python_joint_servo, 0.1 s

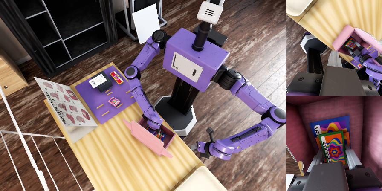R joints 70 6 94 74 -76 -105 8, 495 50 837, -1 0 -100, 100 4 -1, 59. L joints 109 78 74 106 -36 -93 82, 471 303 1013, 2 -43 -90, 46 -80 39, 0. Torso joints 758. Base. Camera 841 223 2000, -39 -30 -87, -63 77 2
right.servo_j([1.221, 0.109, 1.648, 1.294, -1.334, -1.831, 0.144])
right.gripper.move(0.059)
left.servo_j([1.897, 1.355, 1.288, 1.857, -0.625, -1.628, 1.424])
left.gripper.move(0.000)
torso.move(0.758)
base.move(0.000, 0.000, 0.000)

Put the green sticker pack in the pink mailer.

right.servo_j([1.220, 0.110, 1.646, 1.294, -1.335, -1.828, 0.142])
right.gripper.move(0.073)
